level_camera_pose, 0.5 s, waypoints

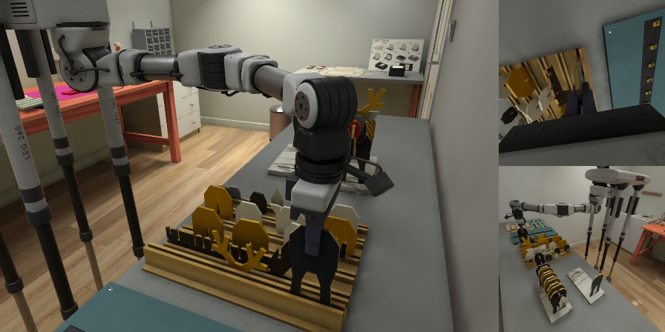R 94 331 428, -1 100 -1, -43 -1 -90, 5. Base. Camera 493, -1 41 91, 100 2 0
R524583357499600499457499410005 B500500500

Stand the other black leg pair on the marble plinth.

R524549363499600499458499409000
